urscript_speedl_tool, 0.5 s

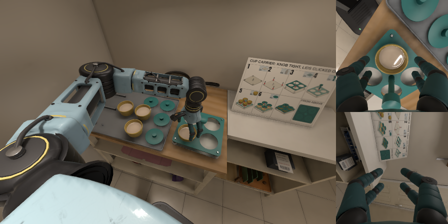R 538 380 83, 44 20 88, 9 -98 18, 36, tips 19 -26 131, 19 26 131, -19 26 131, -19 -26 131. L 92 496 339, 0 100 0, -41 0 91, 92, tips 18 54 131, 19 -54 131, -19 -54 131, -19 54 131. Base. Head 32 49. Camera 1009, 0 75 66, 100 0 0

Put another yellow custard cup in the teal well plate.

speedl(in_tool([-0.001, 0.000, 0.000, 0.00, 0.00, 0.00]), a=5) # right
rq_move(174) # right
set_thumb([0.000, 0.000, 0.000]) # right
set_index([0.000, 0.000, 0.000]) # right
set_middle([0.000, 0.000, 0.000]) # right
set_ring([0.000, 0.000, 0.000]) # right
speedl(in_tool([0.089, 0.114, -0.050, 0.00, 0.00, -0.33]), a=5) # left
rq_move(31) # left
set_thumb([0.000, 0.003, 0.000]) # left
set_index([0.000, -0.004, 0.000]) # left
set_middle([0.000, -0.003, 0.000]) # left
set_ring([0.000, 0.004, 0.000]) # left
set_base([0.000, 0.000, 0.000])
set_head([0.00, 0.00])
